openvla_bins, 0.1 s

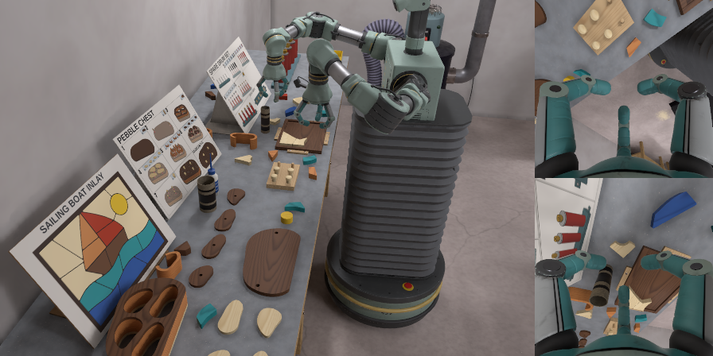R 28 -330 2063, 0 83 56, 93 20 -30, 52, tips 0 -35 136, 29 17 135, -30 17 136. L 155 -173 1626, -1 83 56, 32 -53 79, 40, tips 0 28 132, 24 -14 133, -24 -14 133. Base. Camera 981, 0 -83 -55

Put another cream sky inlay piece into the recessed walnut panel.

128 138 134 127 127 128 95 128 128 128 128 128 128 128 128 128 128 128 128 128 128 128 72 128 128 128 128 128 128 128 128 128 128 128 128
